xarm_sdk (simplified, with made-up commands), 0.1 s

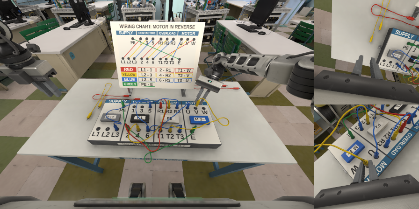R 469 -211 99, -51 39 -77, 61 79 0, 12. L 410 399 215, -1 0 -100, 0 -100 0, 21. Base. Head 0 50. Camera 117 0 496, 64 0 -77, 0 -100 0
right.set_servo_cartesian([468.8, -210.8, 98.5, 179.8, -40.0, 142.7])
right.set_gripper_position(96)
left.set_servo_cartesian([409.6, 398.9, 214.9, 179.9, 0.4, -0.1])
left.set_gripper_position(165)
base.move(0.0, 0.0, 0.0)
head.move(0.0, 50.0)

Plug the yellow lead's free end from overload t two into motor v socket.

right.set_servo_cartesian([468.8, -210.9, 98.5, 179.8, -40.0, 142.7])
right.set_gripper_position(51)
left.set_servo_cartesian([409.8, 399.1, 215.0, 179.9, 0.4, -0.1])
head.move(-0.1, 50.0)
